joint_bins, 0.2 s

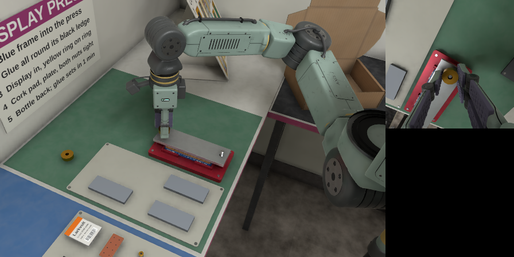R joints 48 98 -76 112 103 -100 -161, 663 71 65, 0 0 -100, 74 -67 0, 28. Torso joints 573. Base. Camera 222 516 661, 45 -57 -69, -75 -66 6

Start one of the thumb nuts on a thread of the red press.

129 135 123 127 132 135 215 46 128 128 128 128
